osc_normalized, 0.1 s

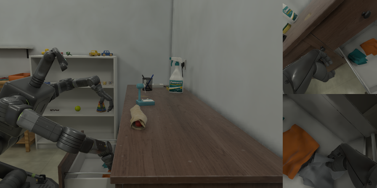R 602 -61 374, -24 0 -97, 97 0 -24, 0, tips 15 39 125, 22 52 126, 4 53 126, -13 47 122, -28 49 109. L 504 357 692, -10 -1 -99, -99 0 10, 22, tips 15 -28 124, 21 -66 125, 4 -66 125, -12 -66 122, -28 -67 110. Base. Camera 706 -1235 1108, 3 98 -18, 100 -3 1

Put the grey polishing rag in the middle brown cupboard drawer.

[0.013, -0.003, -0.005, -0.001, -0.007, 0.003, 1.00, 0.000, 0.000, 0.000, 0.000, 0.000, 0.000, 0.000, 0.000, 0.000, 0.000, 0.000, 0.000, 0.000, 0.000, 0.000, 0.000, 0.000, 0.000, 0.000, 0.000, 0.000, 0.54, 0.000, 0.000, 0.000, 0.000, 0.000, 0.000, 0.000, 0.000, 0.000, 0.000, 0.000, 0.000, 0.000, 0.000, 0.000, 0.000, 0.000, 0.000]
